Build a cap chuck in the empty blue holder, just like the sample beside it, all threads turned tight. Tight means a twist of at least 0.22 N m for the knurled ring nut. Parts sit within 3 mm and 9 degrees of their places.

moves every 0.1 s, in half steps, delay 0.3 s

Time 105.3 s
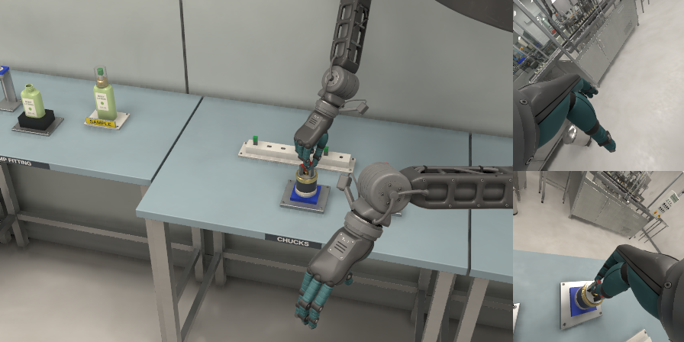C538 R539765591499600498425498434000t515537625i516558626m507546563r489543556e576651667 L531723442500600500575500566096t515512623i521394624m504394625r487393622e640677471

R500502500
hold
Rt502511497i502490497
Rt501504499i501496499
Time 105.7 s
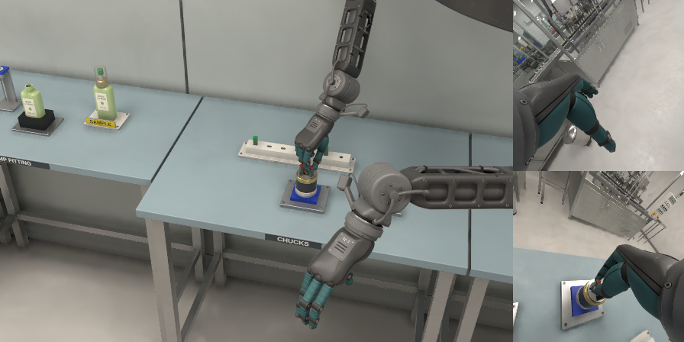C538 R539767591498600498425497434000t515536625i516558626m507546563r489543556e579652666 L531723442500600500575500566096t515512623i521394624m504394625r487393622e640676471

R501500502t500499500i500501500
Rt500497500i499503500
Rt500495500i499505500
Rt500486499i499513499m500498504r500498504
Rt500489500i499510500m500499504r500499505
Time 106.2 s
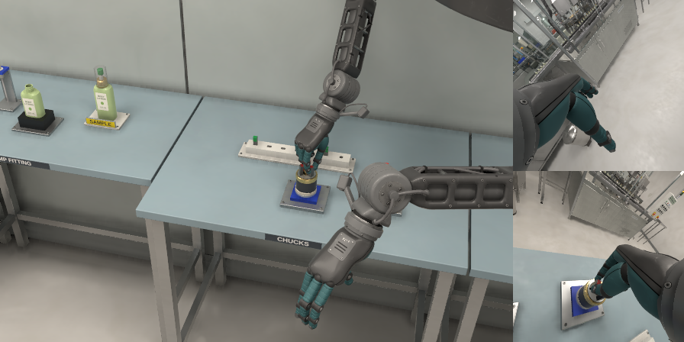C538 R539767591498600498425497434002t515536625i516559626m507546563r489543556e579652666 L531723442500600500575500566096t515512623i521394624m504394625r487393622e640677471

Rt500493500i500506500m500500505r500500506
Rm500500506r501499506
Rm500500503
Rm500500502r501499503
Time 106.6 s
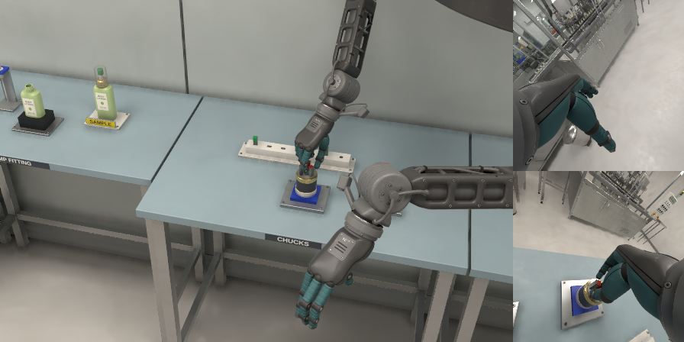C538 R539767591498600498425497434018t515525624i515570625m507544566r489541559e579652666 L531723442500600500575500566096t515512623i521394624m504394625r487393622e640677471

Rm500500502
R500496500r500500501
R500488500
R500476500m500500502
